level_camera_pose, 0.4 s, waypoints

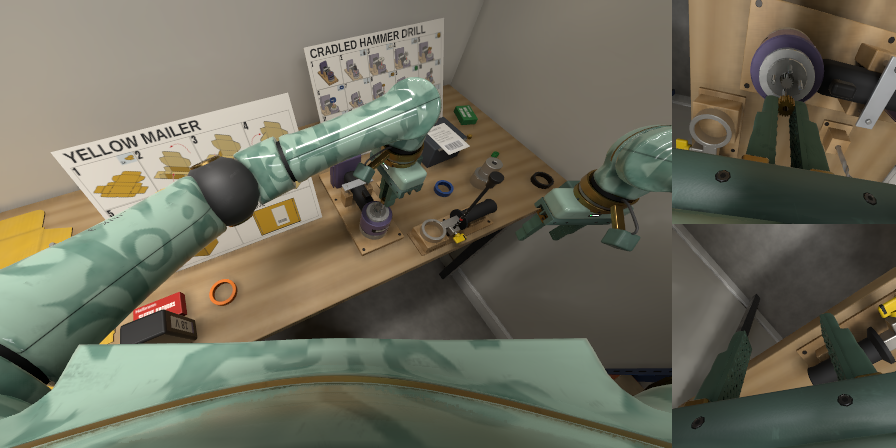R 416 436 237, -1 100 0, -100 -1 -1, 61. L 111 426 321, 1 100 0, -42 1 91, 12. Base. Camera 555, 0 86 51, 100 0 0
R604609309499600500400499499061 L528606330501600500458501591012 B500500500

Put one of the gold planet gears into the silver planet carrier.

L528608330501600500458501591000
